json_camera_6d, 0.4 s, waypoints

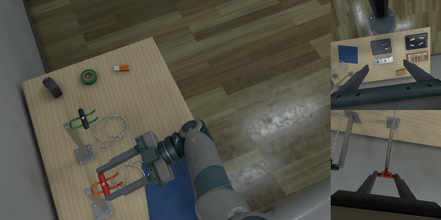R -151 188 853, -88 47 12, 39 83 -40, 64. L 181 443 522, 2 43 90, 39 83 -40, 128. Camera 1911, -1 -43 -90
{"right": {"position": [-0.151, 0.188, 0.853], "rotation": [0.282, 0.305, 0.910, 0.390, 0.830, -0.399], "gripper": 0.064}, "left": {"position": [0.181, 0.443, 0.522], "rotation": [0.920, -0.361, 0.156, 0.393, 0.828, -0.400], "gripper": 0.128}}

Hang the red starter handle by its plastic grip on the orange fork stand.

{"right": {"position": [-0.150, 0.189, 0.855], "rotation": [0.285, 0.302, 0.910, 0.382, 0.834, -0.397], "gripper": 0.100}, "left": {"position": [0.181, 0.443, 0.522], "rotation": [0.920, -0.360, 0.156, 0.393, 0.828, -0.400], "gripper": 0.128}}
